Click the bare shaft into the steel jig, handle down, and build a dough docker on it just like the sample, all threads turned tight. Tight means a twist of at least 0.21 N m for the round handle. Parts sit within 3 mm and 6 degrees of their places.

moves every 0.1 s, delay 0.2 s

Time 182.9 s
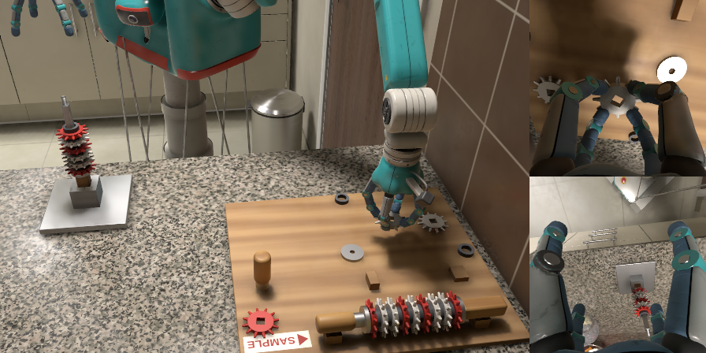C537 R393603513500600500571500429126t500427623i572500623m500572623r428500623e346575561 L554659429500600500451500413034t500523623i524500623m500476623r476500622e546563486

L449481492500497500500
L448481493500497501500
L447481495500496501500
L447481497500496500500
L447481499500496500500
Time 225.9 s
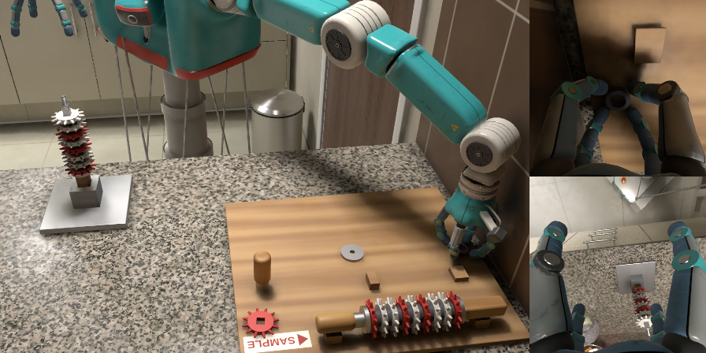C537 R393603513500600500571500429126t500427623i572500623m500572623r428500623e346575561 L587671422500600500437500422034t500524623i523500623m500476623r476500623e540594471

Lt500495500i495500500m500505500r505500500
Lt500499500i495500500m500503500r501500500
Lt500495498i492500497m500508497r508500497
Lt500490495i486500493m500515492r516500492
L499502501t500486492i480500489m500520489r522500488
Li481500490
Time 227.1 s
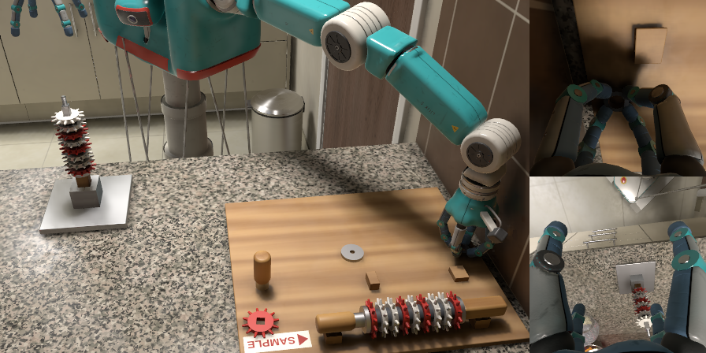C537 R393603513500600500571500429126t500427623i572500623m500572623r428500623e346575561 L587672422500600500437500422021t500516622i518500623m500482623r484500623e540595471

L497475500
L486465497
L473464494
L461471492
L453481490
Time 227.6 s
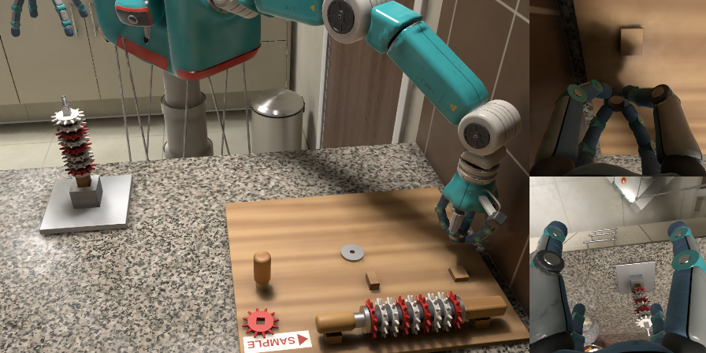C537 R393603513500600500571500429126t500427623i572500623m500572623r428500623e346575561 L583661421500600500437500422021t500516622i518500623m500482623r484500623e540584472

L450484490
L450484491
L449484493
L449484495500500500500
L449484497
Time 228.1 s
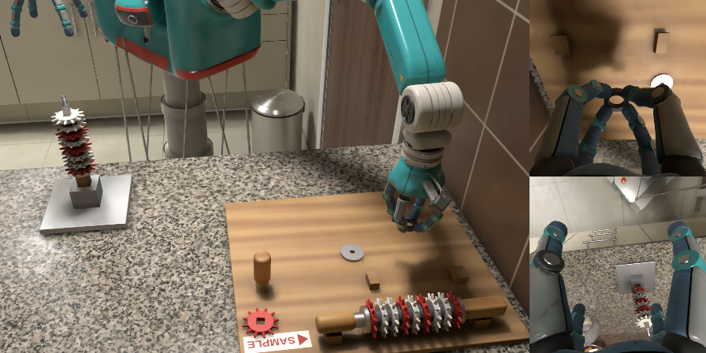C537 R393603513500600500571500429126t500427623i572500623m500572623r428500623e346575561 L557651416500600500437500422021t500516622i518500623m500482623r484500623e543568479

L449484498
L449485499
L448485501
L448485503
L449484504
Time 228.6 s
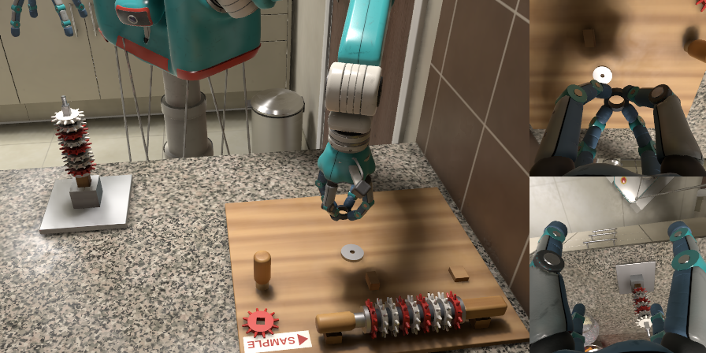C537 R393603513500600500571500429126t500427623i572500623m500572623r428500623e346575561 L529643415500600501437501422021t500516622i518500623m500482623r484500623e543565481

L449484506
L449484507
L450484509
L450485510
L451484512
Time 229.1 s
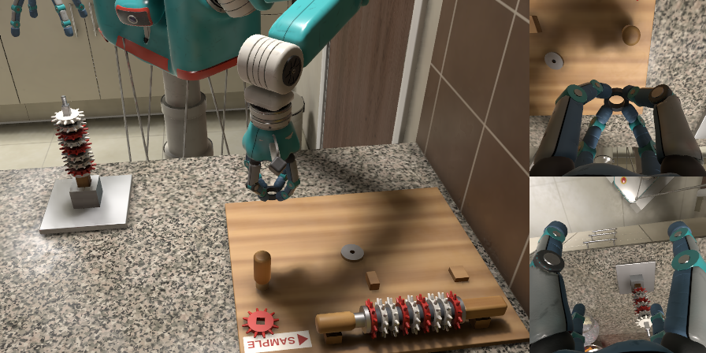C537 R393603513500600500571500429126t500427623i572500623m500572623r428500623e346575561 L501635417500600501437501422021t500516622i518500623m500482623r484500623e539566477

L450484513
L451484515
L451484516
L453483518
L453483519
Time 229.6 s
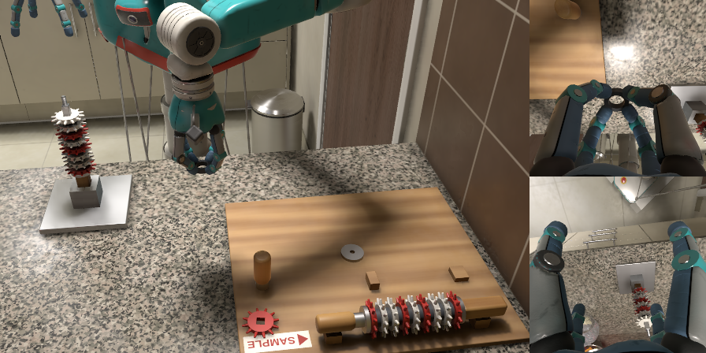C537 R393603513500600500571500429126t500427623i572500623m500572623r428500623e346575561 L471626425500600501437501422021t500516622i518500623m500482623r484500623e529570466

L453483521
L454483522e469499485
L455483523e467496487
L456483525
L457483526
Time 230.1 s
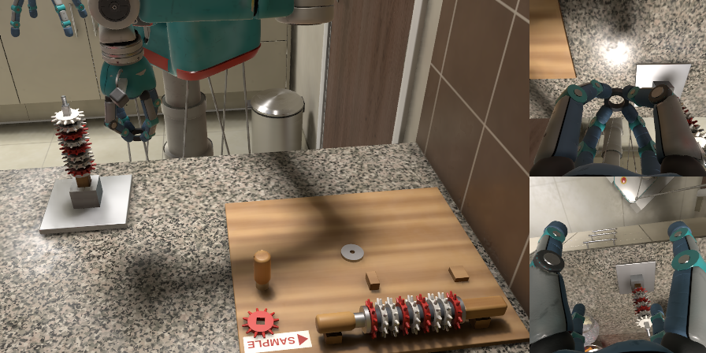C537 R393603512500600500571500429126t500427623i572500623m500572623r428500623e346575561 L447618435500600501437501422021t500516622i518500623m500482623r484500623e517572459

L457482527501500501500
L458482528
L460483528
L466489526
L474497521
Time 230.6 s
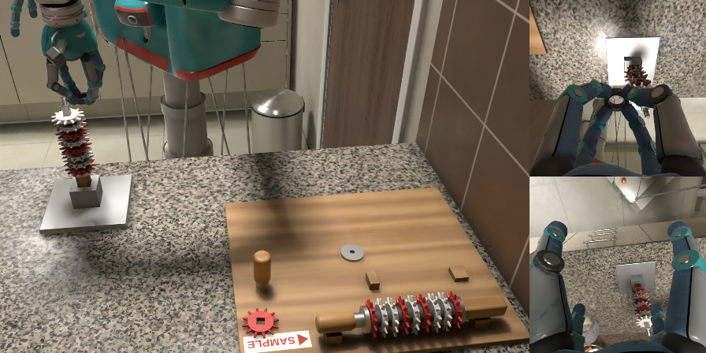C537 R393603512500600500571500429126t500427623i572500623m500572623r428500623e346575561 L423609449500600502437502422021t500516622i518500623m500482623r484500623e496571453

L485507513
L494513506
L499510502
Li482501490m499519490r519501490
Li482501490m499519490r519501490
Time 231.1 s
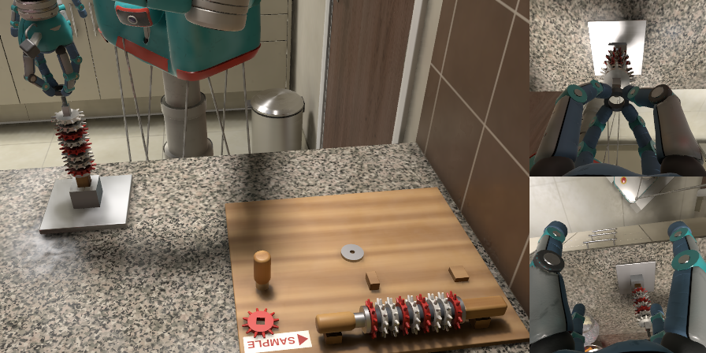C537 R393603512500600500571500429126t500427623i572500623m500572623r428500623e346575561 L413611457500600502437502422021t500516622i518500623m500482623r484500623e484571453

Li482501490m499519490r519501490
L501499500m499519490r519501490
Li482501491m499519490r519501490
Li482501491m499519490r519501490
Li482501491m499519490r519501490
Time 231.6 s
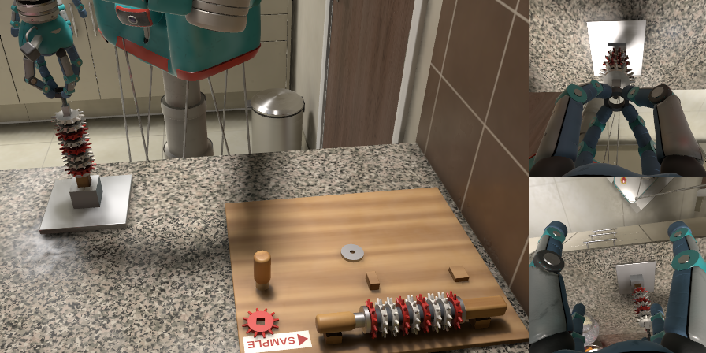C537 R393603512500600500571500429126t500427623i572500623m500572623r428500623e346575561 L413612457500600502437502422021t500516622i518500622m500482623r484500623e484572452

L502499501i482501491m499519490r519501490
Li482501491m498519490r519501490
Li482501491m498519490r519501490
Li482501491m498519490r519501490
L500501501i482501491m498519490r519501490
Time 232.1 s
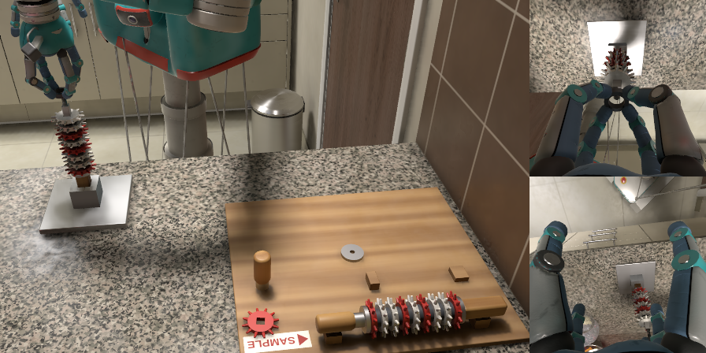C537 R393603512500600500571500429126t500427623i572500623m500572623r428500623e346575561 L413612457500600502437502422021t500516622i518500623m500482623r484500623e484572452

L500506502i482501491m498519490r519501490
L501509503i482501491m498519490r519501490
L501508503i482501491m498519490r519501490
L501506501i482501491m498519490r519501490
L501505500i482501491m498519490r519501490
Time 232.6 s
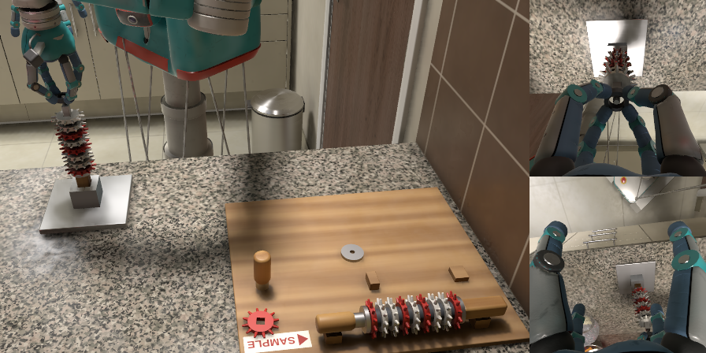C537 R393603512500600500571500429126t500427623i572500623m500572623r428500623e346575561 L413615457500600502437502422021t500516622i518500623m500482623r484500623e484573452

L501503501i482501491m498519490r519501490
L500502501i482501491m498519490r519501490
L500501501i482501491m498519490r519501490
Li482501491m498519490r519501490
L501499501i482501491m498519490r519501490
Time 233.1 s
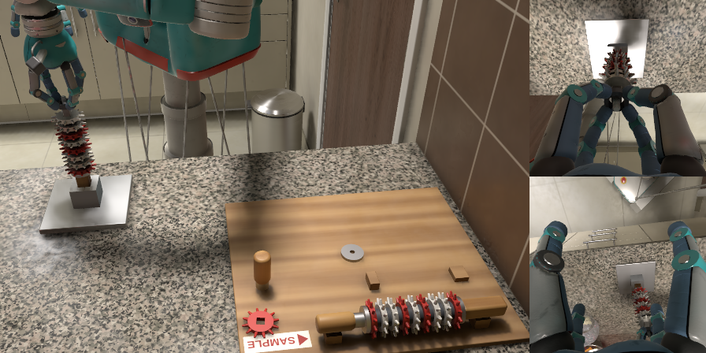C537 R393603513500600500571500429126t500427623i572500623m500572623r428500623e346575561 L413618457500600502437502422021t500516622i518500623m500482623r484500623e485574452

Li482501491m498519490r519501490
Li482501491m498519490r519501490
Li482501491m498519490r519501490
Li482501491m498519490r519501490
Li482501491m498519490r519501490
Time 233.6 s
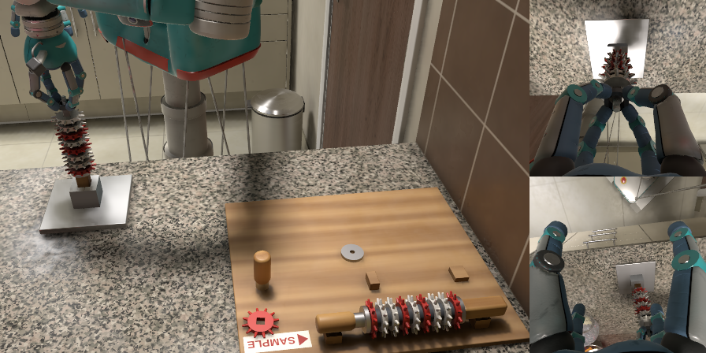C537 R393603513500600500571500429126t500427623i572500623m500572623r428500623e346575561 L413618457500600502437502422021t500516622i518500623m500482623r484500623e485574452

L500498501i482501491m498519490r519501490
Li482501491m498519490r519501490
Li482501491m498519490r519501490
Li482501490m498519489r519501489
L501499501i482501490m498519489r519501489
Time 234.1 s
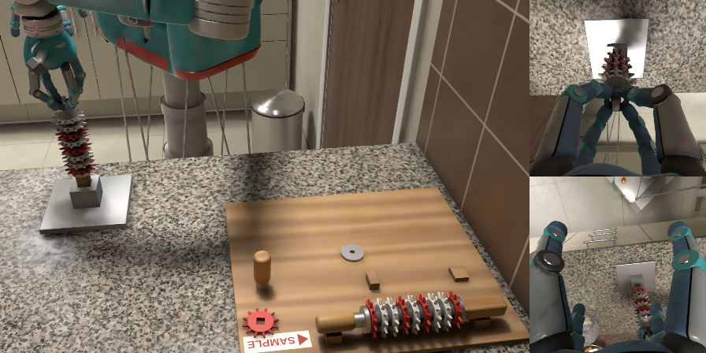C537 R393603513500600500571500429126t500427623i572500623m500572623r428500623e346575561 L413618457500600502437502422021t500516622i518500623m500482623r484500623e484574452

L501503501i482501491m498519490r519501490
L501507501t500491495i486501493m498514493r515501492
L501507501t500497499i495500498m499505498r505500498
L501506501t500501500i501500500m500499500r499500500
Lt500502500i502500500m500498500r498500500
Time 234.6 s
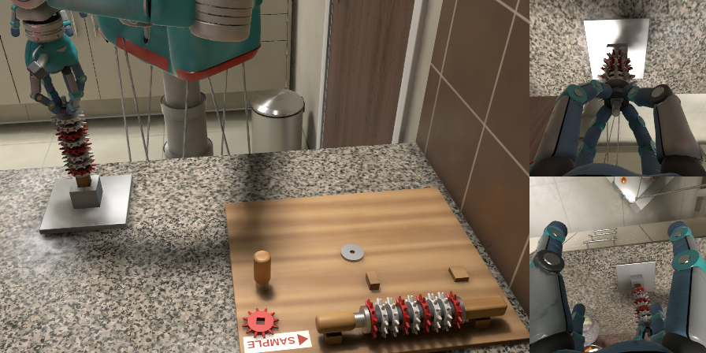C537 R393603512500600500571500429126t500427623i572500623m500572623r428500623e346575561 L413620458500600502437502422021t500516623i518500623m500482623r484500623e485575452

Lt500503500i503500500m500497500r497500500
Lt500504500i504500500m500496500r496500500
Lt500506500i506500500m500494500r493500500
Lt500505500i504500500m500496500
hold
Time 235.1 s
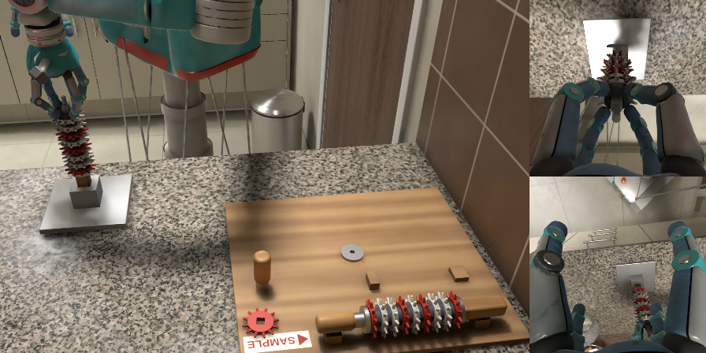C537 R393603512500600500571500429126t500427623i572500623m500572623r428500623e346575561 L413622458500600502437502422030t500521623i522500623m500478623r480500623e485576452

Lt500502500
L501489501
L501476500t500502500i502500500m500498500r498500500
L507468495t500510500i510500500m500490500r490500500
L515466488
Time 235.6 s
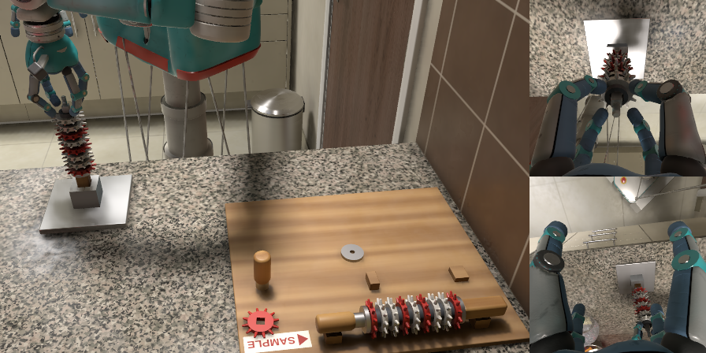C537 R393603512500600500571500429126t500427623i572500623m500572623r428500623e346575561 L413619458500600502437502422037t500526623i526500623m500475623r475500623e485575452

L525482478500499500500e523490503
L534504471
L538518467500499500500
L539521467500498500500
L539521466499498500500
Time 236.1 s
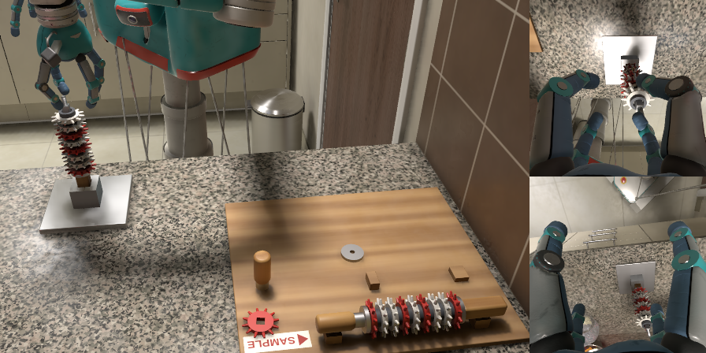C537 R393603513500600500571500429126t500427623i572500623m500572623r428500623e346575561 L425612447500600502438502422057t500535623i535500623m500465623r465500623e494571453

L538521467
L538521467499499500500
L538521467
L539521467500498500500
L539521467
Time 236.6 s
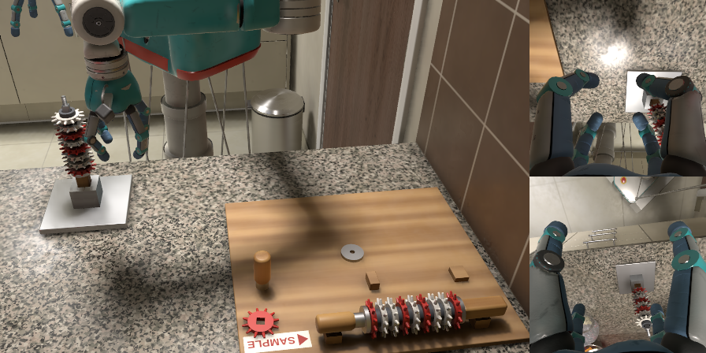C537 R393603513500600500571500429126t500427623i572500623m500572623r428500623e346575561 L446624428499600502440501420057t500535623i535500623m500465623r465500623e511574456

L539521467499499499500
L538521468499499499500
L538521467499498500500
L538521467
L538521467499499500500e498506498
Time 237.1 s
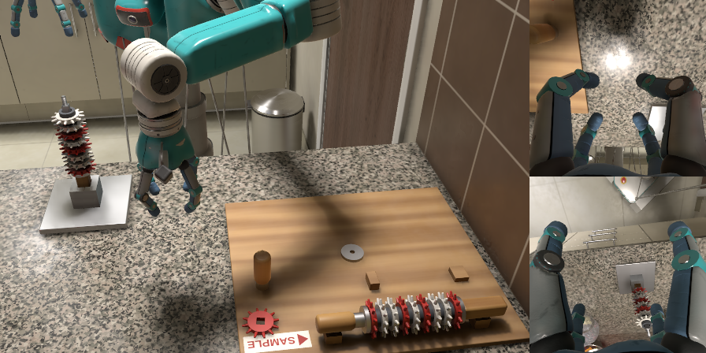C537 R393603513500600500571500429126t500427623i572500623m500572623r428500623e346575561 L467636410500600501442501418057t500535623i535500623m500465623r465500623e519578459

L538521467499499499500e494510496
L537520467499499500500e490514494
L538522468500498500500e485521492
L534523471e479522491
L527526477e474524491
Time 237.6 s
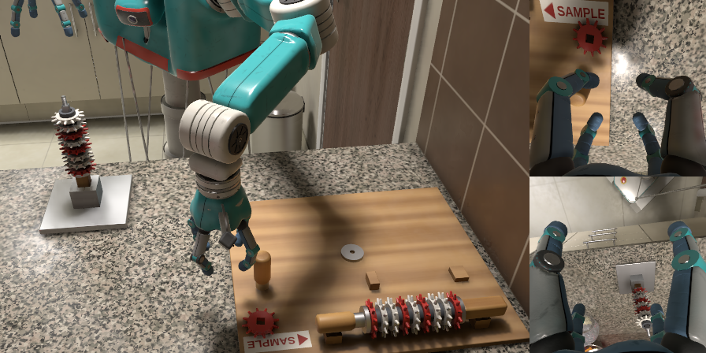C537 R393603513500600500571500429126t500427623i572500623m500572623r428500623e346575561 L488648391499600501444500417057t500535623i535500623m500465623r465500623e517583457

L518526484e476525494
L510526493499499499500e484523497
L504517498
L502506500
hold
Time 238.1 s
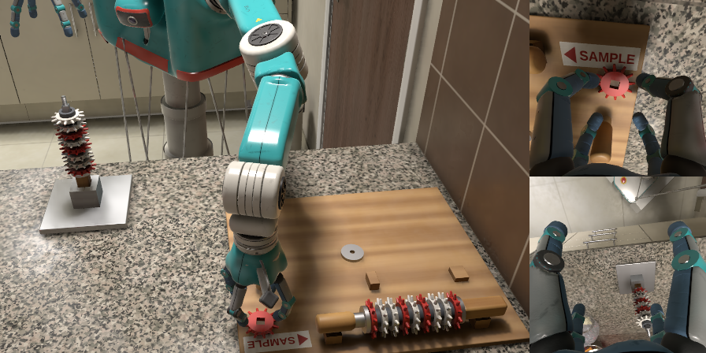C537 R392603512500600500571500429126t500427623i572500623m500572623r428500623e346576561 L498663382500600501446501416057t500535623i535500623m500465623r465500623e505596453

hold
hold
hold
L501505501
L502511501
L502513502
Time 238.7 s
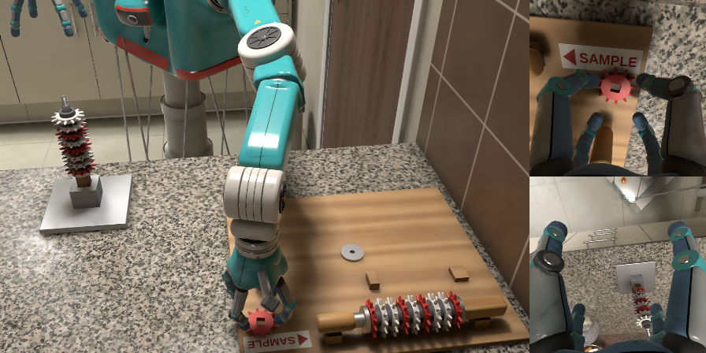C537 R393603513500600500571500429126t500427623i572500623m500572623r428500623e346575561 L499664382500600500446500416057t500535623i535500623m500465623r465500623e504598453

L502510502
L501509501
L501508501
hold
hold
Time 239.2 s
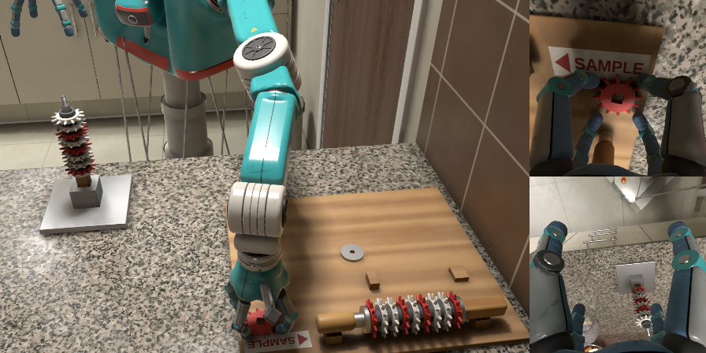C537 R393603513500600500571500429126t500427623i572500623m500572623r428500623e346575561 L499671382500600500446500416057t500535623i535500623m500465623r465500623e502602453

hold
Lt500492500i492500500m500508500r508500500
Lt500488500i488500500m500512500r512500500
Lt500488500i488500500m500512500r512500500
L501500500t500494500i494500500m500506500r506500500
Lt500494498i491500497m500509497r509500497
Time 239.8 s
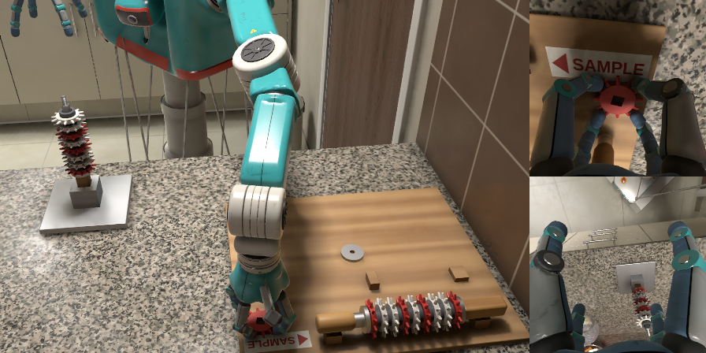C537 R393603513500600500571500429126t500427623i572500623m500572623r428500623e346575561 L499671382500600500446500416041t500527623i528500623m500472623r472500623e502603453

Lt500489495i485500493m500516493r516500493
Lt500486494i480500491m500520491r520500491
Li482500492
hold
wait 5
L500486500
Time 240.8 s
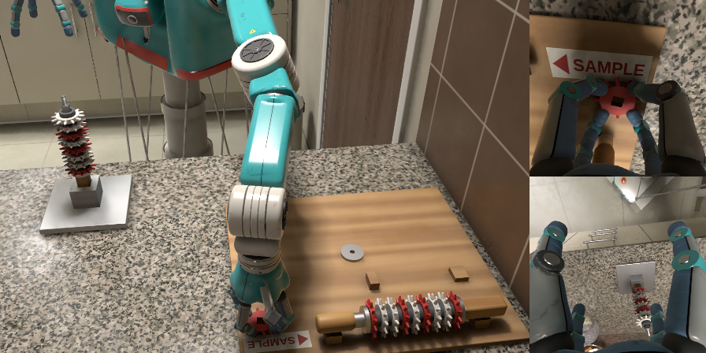C537 R393603513500600500571500429126t500427623i572500623m500572623r428500623e346575561 L499671382500600500446500416034t500524623i524500622m500476622r476500622e502603453

L498472501
L489462507
L478458514500499501500
L468463519500498500500
L461469522500497500500
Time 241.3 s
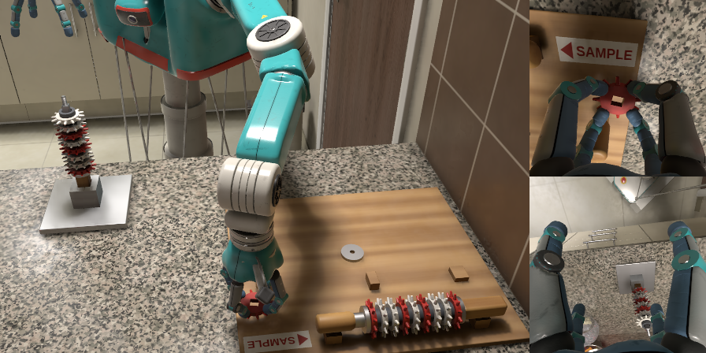C537 R393603512500600500571500429126t500427623i572500623m500572623r428500623e346575561 L496659384500600500446500416034t500523623i523500622m500476622r476500622e508595453

L458472525
L458473527500498501500
L459474527500498500500
L459474528501498500500
L459474529501498500500
